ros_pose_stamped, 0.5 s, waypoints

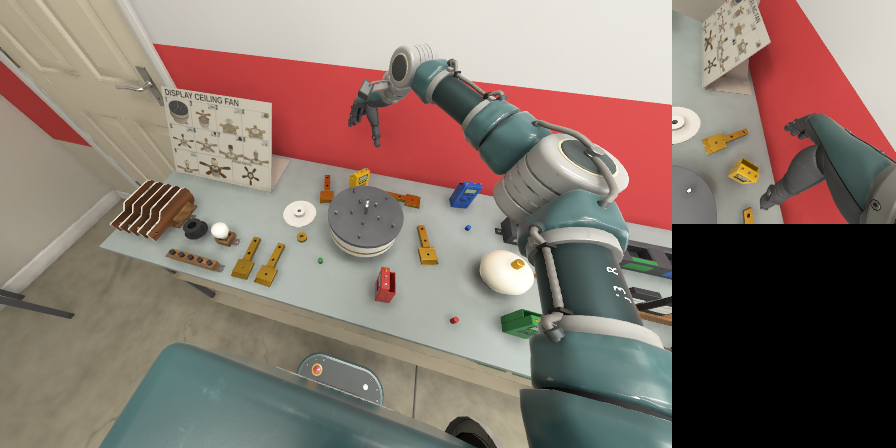R 703 108 1055, 0 0 -100, 64 77 1, 96, tips 15 -12 123, 21 106 124, 4 106 125, -13 107 122, -28 104 102. Base. Head 17 55. Camera 124 19 1437, 54 16 -83, 29 -96 0
pose: {position: {x: 0.7026, y: 0.1082, z: 1.0554}, orientation: {x: 0.339, y: 0.941, z: 0.003, w: 0.000}}
gripper: {position: 0.0960}
thumb: {thumb_x: 0.0150, thumb_y: -0.0121, thumb_z: 0.1231}
index: {index_x: 0.0211, index_y: 0.1057, index_z: 0.1242}
middle: {middle_x: 0.0040, middle_y: 0.1063, middle_z: 0.1253}
ring: {ring_x: -0.0125, ring_y: 0.1067, ring_z: 0.1216}
little: {little_x: -0.0281, little_y: 0.1044, little_z: 0.1022}
base: {forward: 0.0000, left: 0.0000, turn_left: 0.000}
head: {pan: 0.290, tilt: 0.968}

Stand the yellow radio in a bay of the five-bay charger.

pose: {position: {x: 0.7025, y: 0.1079, z: 0.9957}, orientation: {x: 0.339, y: 0.941, z: 0.002, w: 0.000}}
thumb: {thumb_x: 0.0149, thumb_y: -0.0120, thumb_z: 0.1231}
ring: {ring_x: -0.0126, ring_y: 0.1067, ring_z: 0.1216}
base: {forward: 0.0000, left: -0.0001, turn_left: 0.000}
